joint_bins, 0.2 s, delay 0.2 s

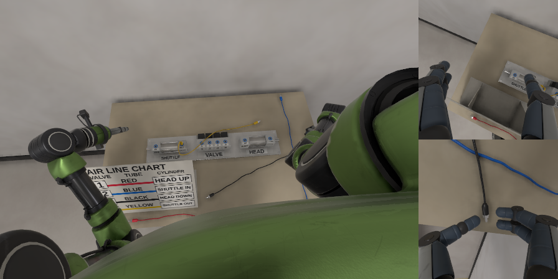R joints 60 20 55 -28 -88 -65, 291 -650 888, 17 3 -99, 97 14 17, 24, tips 0 -21 129, 12 20 131, -12 20 130. L joints 13 -5 131 39 -101 87, 490 246 1174, 47 13 -87, 9 -99 -10, 126, tips 0 75 145, 12 -74 147, -12 -74 147. Torso joints 840. Base. Head -19 67. Camera 88 -21 1822, 37 -13 -92, -32 -95 0

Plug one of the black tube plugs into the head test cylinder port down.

128 133 112 127 138 133 49 128 128 128 128 128 128 128 128 128 128 128 128 128 128 128 255 128 128 128 128 128 128 128 128 128 128 128 128 128 128 128
